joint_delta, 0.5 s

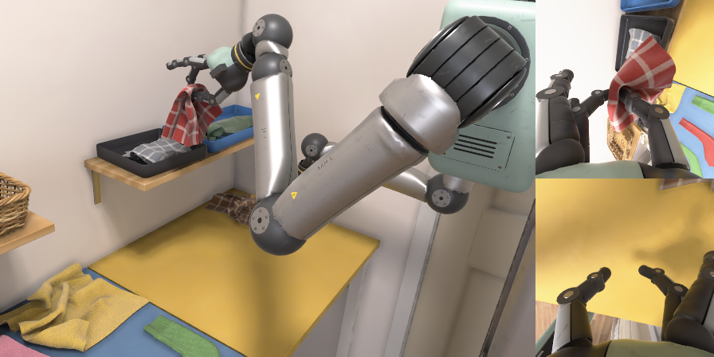R joints 2 -4 3 97 -13 -90 79, 509 -204 904, 16 6 -99, 35 -94 0, 40, tips 0 -30 145, 23 103 129, 0 28 146, -23 102 129. L joints 33 11 -30 123 2 -102 32, 622 103 1301, 77 0 -63, -63 -4 -77, 0, tips 0 -1 143, 23 -78 145, 0 -18 144, -23 -78 145. Torso joints 942. Base. Camera -24 854 1549, 47 -79 -41, -84 -54 8

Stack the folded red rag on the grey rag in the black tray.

R499500500501500500500499t500499500i500500500m500500500r500500500 L563468533338485626435500t500483489i500500500m500527488r500499500 B500500500
